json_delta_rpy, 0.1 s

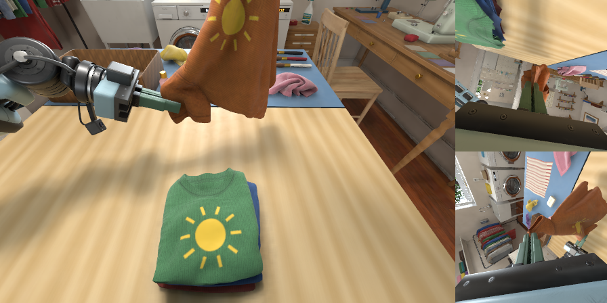R 605 -56 1306, 69 38 -62, -54 -31 -78, 3. L 547 114 959, 15 -91 -40, 99 16 -1, 3. Base. Camera 233 1 1172, 67 1 -75, 2 -100 0

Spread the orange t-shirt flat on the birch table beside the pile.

{"right": {"grip": 0.00}, "left": {"position": {"x": -4.2, "y": 13.0, "z": 10.4}, "rotation": {"roll": 2.2, "pitch": 0.4, "yaw": 0.4}}}
